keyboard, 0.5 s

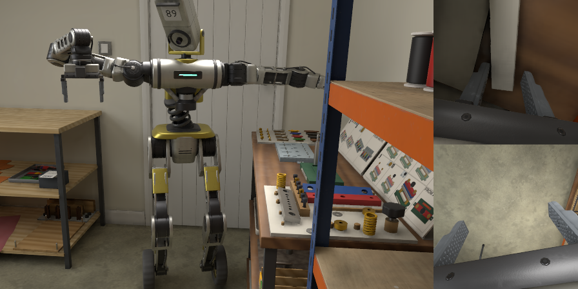R -468 178 1341, 0 100 0, 98 0 19, 110. L 651 379 1660, 1 99 -17, -5 17 98, 44. Base. Camera 399, 0 24 97, 100 -2 0

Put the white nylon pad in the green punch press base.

L> a1 x21
